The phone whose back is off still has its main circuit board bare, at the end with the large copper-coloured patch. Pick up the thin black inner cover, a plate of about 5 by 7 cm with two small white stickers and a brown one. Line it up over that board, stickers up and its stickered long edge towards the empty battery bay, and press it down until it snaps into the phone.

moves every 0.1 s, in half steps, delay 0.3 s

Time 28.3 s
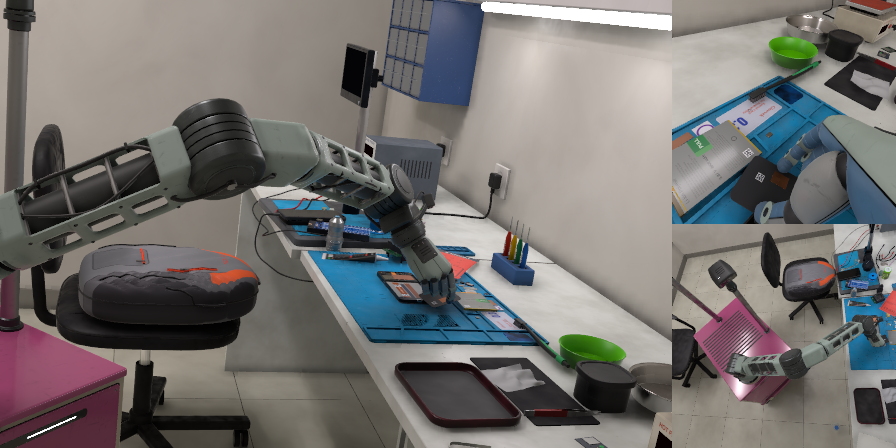C515 R565625619533587538556514418020t513516605i513561605m506537557r491534550l482534545e466559545

R480490534492514502500
R476492536490516503500
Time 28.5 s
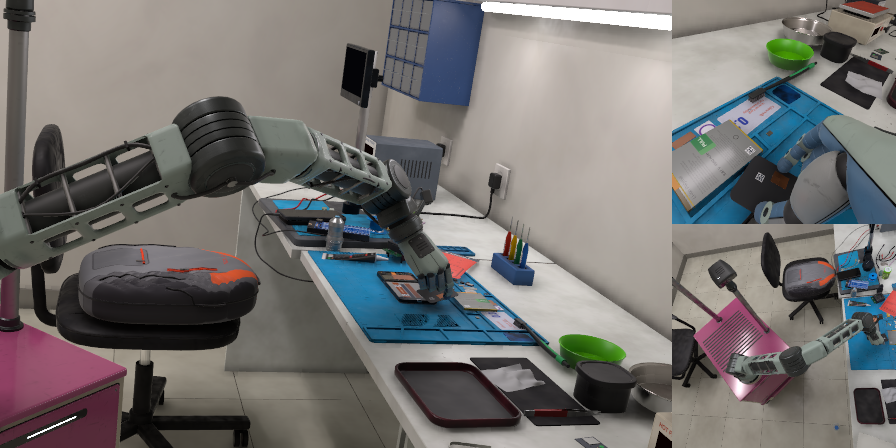C515 R564624622534587535553513416020t513516605i513561605m506537557r491534550l482534545e465559549

R475492538489518501500
R476494540489518501500
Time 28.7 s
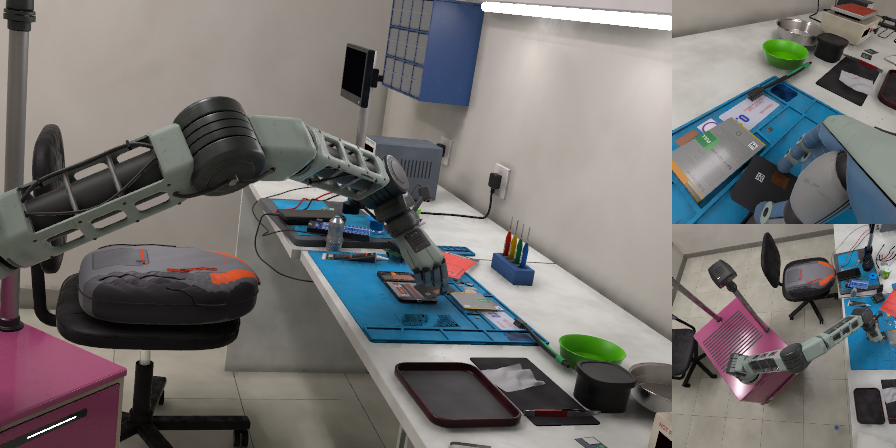C515 R562623625535589531548511413020t513516605i513561605m506537557r491534550l482534545e465560554

R476498543488518502500
R476500543488518502500
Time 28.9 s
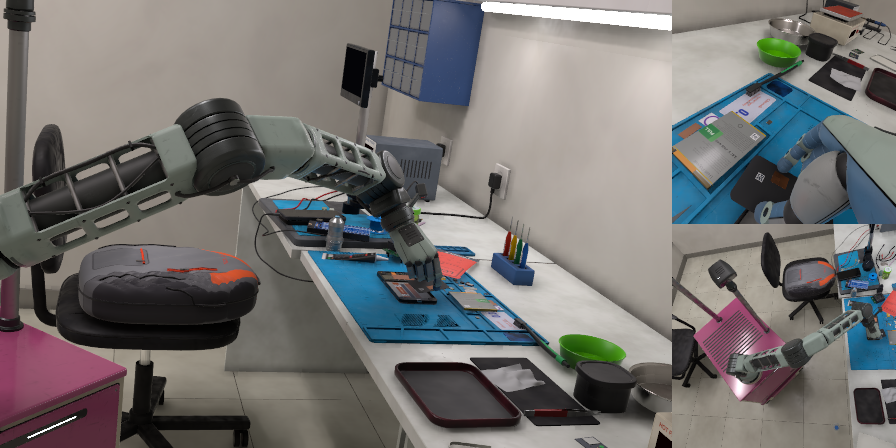C515 R559622629536590525542508410020t513516605i513561605m506537557r491534550l482534545e464562561

R475500541489516501500
R478502535492514502500
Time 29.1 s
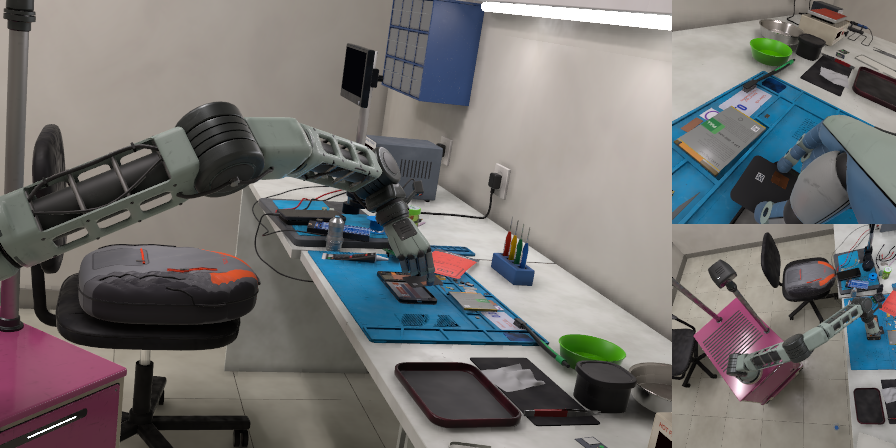C515 R557623633537591518536505407020t513516605i513561605m506537557r491534550l482534545e463565568

R481502528494512501500
R484502525496508500500
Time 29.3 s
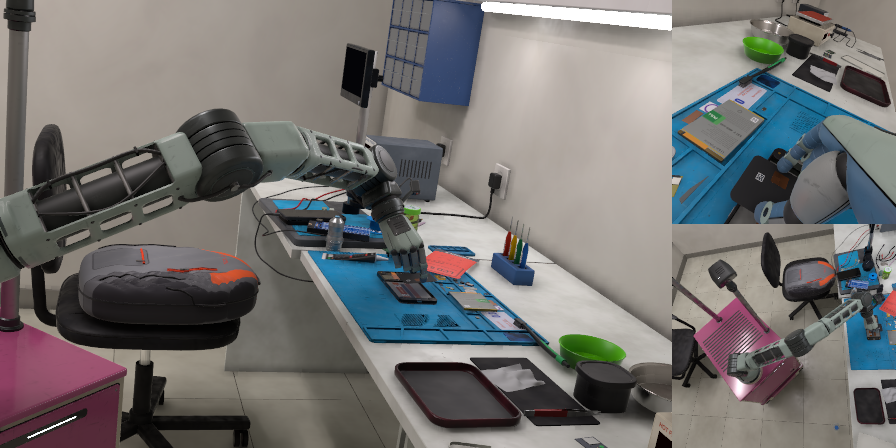C515 R554623638537592512530501405020t513516605i513561605m506537557r491534550l482534545e462568575

R487500518
R491502512
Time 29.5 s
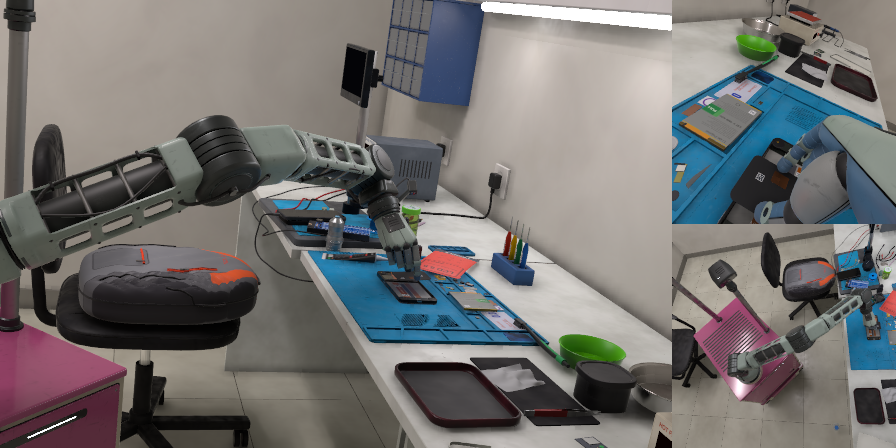C515 R552624641537593509525499403020t513516605i513561605m506537557r491534550l482534545e461572581

hold
R496498502
